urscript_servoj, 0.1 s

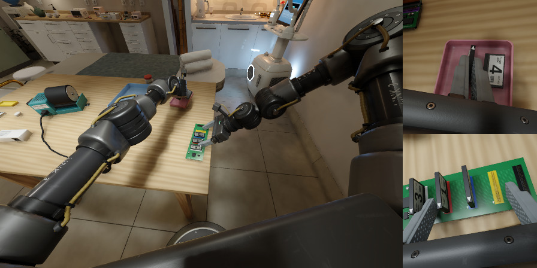R joints -65 145 34 124 3 -10 -85, 494 -106 882, 29 68 -67, 92 -39 0, 92. L joints 81 -17 -78 19 -31 -30 -116, 834 -58 891, 79 -12 -61, -42 -83 -37, 5. Torso joints 641. Base. Camera 123 -16 1334, 64 -14 -76, -21 -98 0
servoj([-1.1362, 2.5346, 0.5957, 2.1696, 0.0446, -0.1795, -1.4884]) # right
rq_move(43) # right
servoj([1.4211, -0.2906, -1.3651, 0.3332, -0.5410, -0.5194, -2.0251]) # left
rq_move(243) # left
set_torso([0.641])
set_base([0.000, 0.000, 0.0000])

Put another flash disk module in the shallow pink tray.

servoj([-1.1534, 2.5548, 0.5889, 2.1532, 0.0289, -0.1832, -1.4835]) # right
servoj([1.4228, -0.3236, -1.3436, 0.2520, -0.5219, -0.4872, -2.0735]) # left
rq_move(255) # left
set_torso([0.640])
set_base([0.000, 0.000, -0.0004])
